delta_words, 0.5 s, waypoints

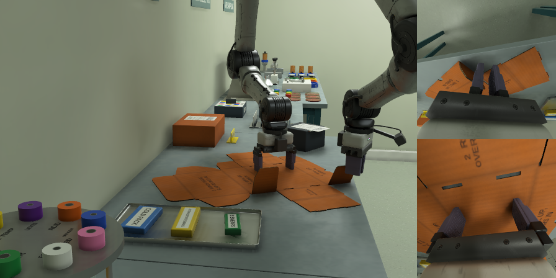R 197 418 1418, 0 100 0, 95 0 33, 94. L 380 369 1230, -2 100 7, -54 5 -84, 14. Base. Camera 432, 0 23 97, 100 0 0

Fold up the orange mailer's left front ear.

R down 11 tipaway 0 open 1 L left 21 up 2 away 55 tipnear 3 cw 18 open 1
